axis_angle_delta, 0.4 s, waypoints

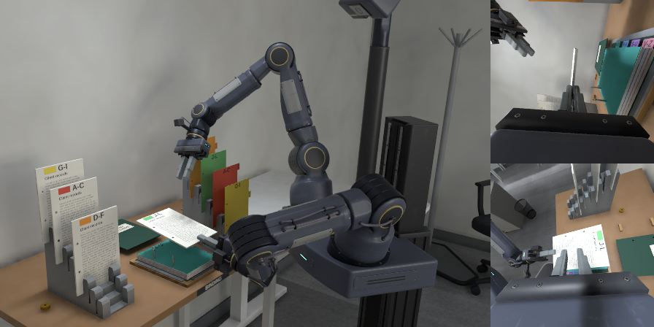R 457 -275 292, 40 51 -76, 60 -77 -20, 18. L 423 -147 123, 62 -77 15, 10 -11 -99, 3. Base. Camera 718 1175 746, -29 -92 -27, -95 29 4

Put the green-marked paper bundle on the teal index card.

right position: -1.0 1.0 -2.6; rotation: -0.88 -0.47 0.07 11.4
left position: -2.1 -2.4 -3.7; rotation: 0.76 0.65 -0.03 11.0; gripper: 0.0
base: 0.0 0.0 0.0
